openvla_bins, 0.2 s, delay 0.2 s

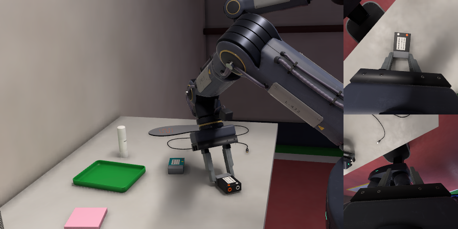R 280 -122 1200, 35 94 -4, 67 -22 71, 50. L 127 155 991, 20 98 -10, -94 16 -31, 41. Camera 1241, -6 -95 -31

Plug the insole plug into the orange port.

128 129 127 129 121 127 117 128 108 122 129 121 125 72
